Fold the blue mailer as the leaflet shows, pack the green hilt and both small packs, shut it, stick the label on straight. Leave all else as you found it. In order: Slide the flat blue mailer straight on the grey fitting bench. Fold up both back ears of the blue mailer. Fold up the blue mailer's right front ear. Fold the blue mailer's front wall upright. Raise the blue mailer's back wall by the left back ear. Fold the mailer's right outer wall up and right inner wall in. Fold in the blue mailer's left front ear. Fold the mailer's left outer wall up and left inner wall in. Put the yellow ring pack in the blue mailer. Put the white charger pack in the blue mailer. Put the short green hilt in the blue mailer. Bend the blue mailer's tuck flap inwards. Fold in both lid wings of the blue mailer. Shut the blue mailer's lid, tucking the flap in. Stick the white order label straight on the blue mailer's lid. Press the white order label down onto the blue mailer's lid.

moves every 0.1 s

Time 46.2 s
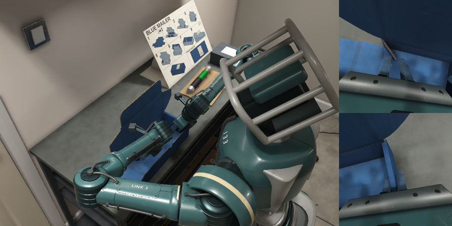C545 R503743469461587529560500580009e576677504 L467735427459587527556500583024e446671353

L493500514e502498509
L494498509e501495505
L499487502
L505476495
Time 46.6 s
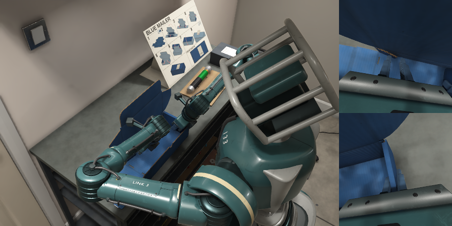C545 R503743469461587529560500580009e576677504 L465733431459587528556500583024e447669355

L509472486497500496500
L511475479494500492494
L511485473492500488500
L511496469490500486494
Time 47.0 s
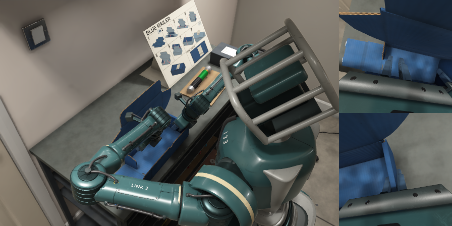C545 R503743469461587529559500581009e576677505 L469722423469593521556500583018e446664349

L511500468490500485500e498498478
L512501468490500485496
L512501468490500486500
L511503467490500487497
